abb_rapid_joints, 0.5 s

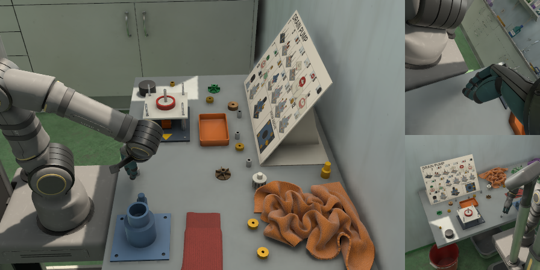R joints -13 -17 -23 135 23 84 -132, 244 33 45, 0 0 -100, -45 89 0, 3, tips 13 33 103, 18 48 105, 4 47 104. Torso joints 374. Base. Camera 410 -754 809, 1 77 -63, 100 -3 -1
MoveAbsJ [-13.0,-17.3,-23.1,135.3,23.1,83.6,-131.8], vmax, fine, tool0;
g_MoveTo 2.5;
Set_thumb [12.8,32.7,103.3];
Set_index [18.0,48.2,104.9];
Set_middle [3.6,47.4,104.2];
Set_torso [374.2];
Set_base [0.0,0.0,0.0];

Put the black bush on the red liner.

MoveAbsJ [-21.0,-16.6,-7.6,125.4,36.1,74.9,-102.0], vmax, fine, tool0;
g_MoveTo 0.0;
Set_thumb [13.6,34.3,102.7];
Set_index [17.9,45.0,103.9];
Set_middle [3.6,47.5,104.4];
